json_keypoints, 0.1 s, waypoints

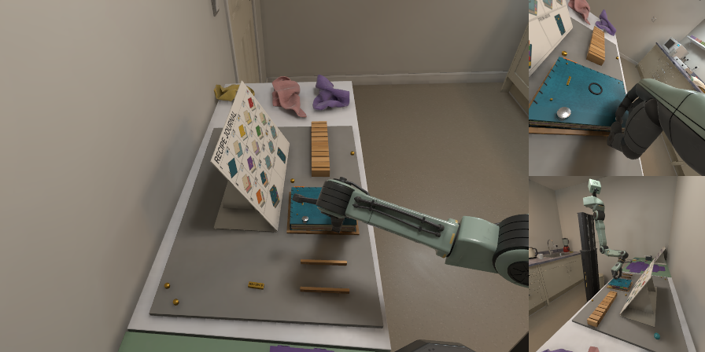R 425 -284 44, 0 -3 -100, -40 -91 3, 4, tips 22 39 128, 24 70 130, 8 54 76, -13 51 67. Base. Camera 499 372 817, 15 -73 -67, -99 -12 -8
{"arm": {"points": [424.4, -280.4, 163.9, 429.3, -273.7, 43.6, 419.8, -295.2, 44.3], "thumb": [22.1, 39.0, 127.9], "index": [24.3, 69.7, 130.0], "middle": [8.1, 53.6, 76.1], "ring": [-13.5, 51.2, 67.0]}, "base": [0.0, 0.0, 0.000]}

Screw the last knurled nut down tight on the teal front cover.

{"arm": {"points": [426.7, -280.7, 164.8, 431.3, -275.7, 44.6, 417.1, -289.8, 45.2], "thumb": [22.7, 45.9, 124.7], "index": [25.6, 62.3, 126.0], "middle": [8.1, 52.6, 76.7], "ring": [-13.5, 51.2, 66.9]}}
